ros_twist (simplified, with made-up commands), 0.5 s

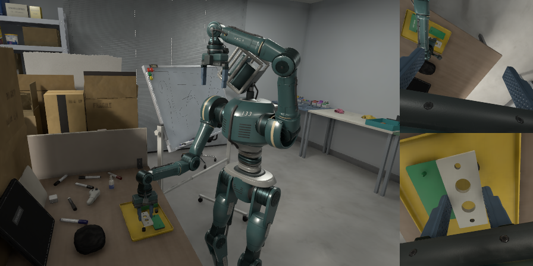R 518 -184 60, 0 0 -100, 97 -24 0, 44. L 289 2 708, 0 0 -100, 0 100 0, 110. Base. Camera 1054 777 809, -64 -71 -28, -75 66 4

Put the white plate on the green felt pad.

right_twist: {linear: {x: -0.005, y: 0.028, z: -0.003}, angular: {x: -0.01, y: 0.02, z: -0.04}}
right_gripper: {position: 0.034}
left_twist: {linear: {x: 0.000, y: 0.000, z: 0.000}, angular: {x: 0.00, y: 0.00, z: 0.00}}
left_gripper: {position: 0.110}
cmd_vel: {linear: {x: 0.000, y: 0.000}, angular: {z: 0.000}}
